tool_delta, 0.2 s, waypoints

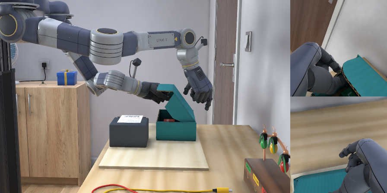R 187 211 1236, -15 81 57, 71 49 -51, 58, tips 15 -3 125, 15 96 126, 6 44 74, -10 41 66, -22 39 59. L 104 231 1349, 81 49 -32, -41 8 -91, 0, tips 16 -41 124, 17 -54 125, 7 -45 63, -10 -43 56, -22 -42 51. Base. Camera 347, 0 16 99, 100 0 0

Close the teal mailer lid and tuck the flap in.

R488496512502499503499t500500500i500500500m500500500r500500500l500500500 L498501502499499500500t499481492i503520490m500500501r500500500l501502502 B500500500
